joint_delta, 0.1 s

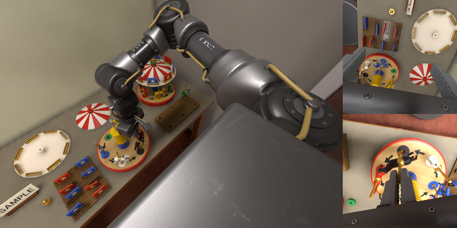R joints 93 25 -112 117 -70 -7 158, 435 -174 197, -1 -1 -100, -39 92 0, 5. L joints 122 15 -125 80 -70 35 -120, 601 201 422, 0 0 -100, 100 -3 0, 110. Torso joints 875. Base. Camera 103 -51 762, 43 -43 -80, -71 -71 0

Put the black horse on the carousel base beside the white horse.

R477485495483508478509495 L500499501502500499502500 T501 B500500500
